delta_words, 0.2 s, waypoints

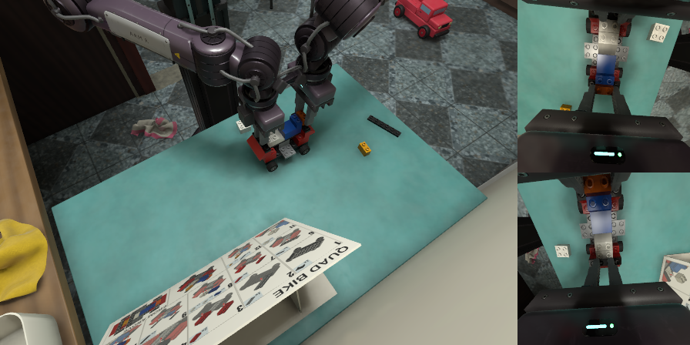R -6 545 390, 0 100 0, 50 0 -87, 14. L 96 538 446, 0 100 -1, -50 0 87, 31. Base. Camera 644, -2 88 47, 100 2 0

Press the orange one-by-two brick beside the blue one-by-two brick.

R down 1 near 1 tipaway 0 open 1 L right 1 up 12 tipaway 0 close 10 B500500500
